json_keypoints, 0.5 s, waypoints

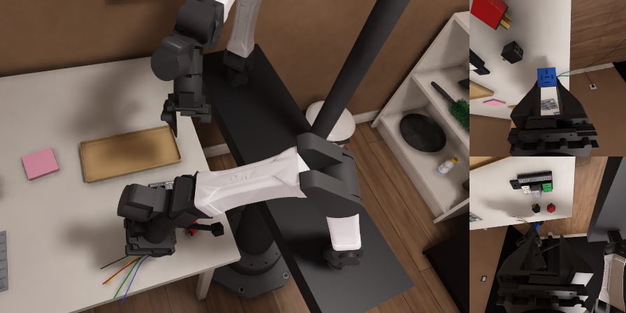R 314 -54 225, 19 53 -83, -92 39 3, 48. L 450 129 80, 44 -5 -90, 20 98 4, 29. Camera 492 394 891, -32 -45 -84, -91 40 13
{"right": {"points": [291.2, -117.0, 324.6, 345.5, -66.6, 224.3, 282.8, -40.4, 226.6]}, "left": {"points": [398.1, 135.4, 187.7, 455.4, 152.9, 80.8, 445.5, 104.7, 78.9]}}

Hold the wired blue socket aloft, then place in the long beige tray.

{"right": {"points": [387.4, -104.3, 294.8, 434.8, -38.6, 199.9, 369.2, -21.0, 203.7]}, "left": {"points": [451.5, 147.5, 177.9, 497.1, 108.4, 72.2, 466.1, 84.5, 74.9]}}
